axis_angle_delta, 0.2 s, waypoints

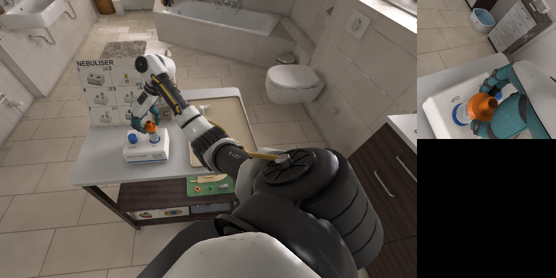R 532 -256 164, 0 0 -100, 15 99 0, 39, tips 15 17 124, 23 71 126, 6 71 125, -10 42 56, -22 42 51. Base. Head -47 52. Camera 44 -59 700, 42 -45 -79, -73 -68 0

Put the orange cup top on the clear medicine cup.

position: 0.0 0.0 -1.0; rotation: -0.82 -0.34 -0.46 0.1; gripper: 2.5; thumb: 0.1 1.8 -0.3; index: -0.1 -0.8 -0.2; middle: 0.0 -0.9 -0.2; ring: 0.0 0.0 0.0; little: 0.0 0.0 0.0
base: 0.0 0.0 0.1
head: 0.5 0.0
